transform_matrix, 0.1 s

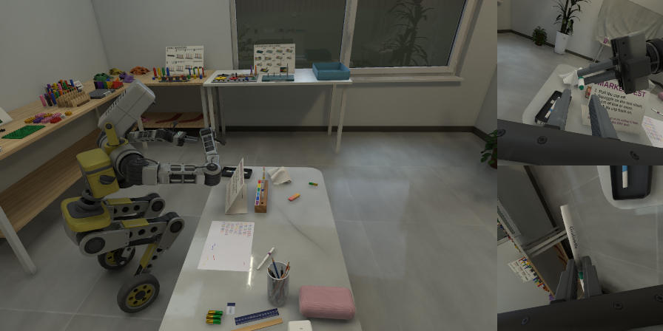R 544 10 246, 49 65 -58, -50 -34 -80, 10. L 482 78 251, 71 -68 -16, -68 -73 10, 28. Base. Camera -223 -1312 919, 54 69 -49, 78 -63 -4
right matrix: 0.715 -0.497 0.492 0.544 -0.681 -0.336 0.651 0.010 -0.158 -0.800 -0.579 0.246; gripper: 0.010
left matrix: 0.183 -0.676 0.713 0.482 -0.034 -0.730 -0.683 0.078 0.982 0.101 -0.157 0.251; gripper: 0.028
base: 0.000 0.000 0.000

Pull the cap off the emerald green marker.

right matrix: 0.715 -0.497 0.491 0.544 -0.681 -0.336 0.651 0.010 -0.158 -0.800 -0.579 0.246; gripper: 0.000
base: 0.000 0.000 -0.002
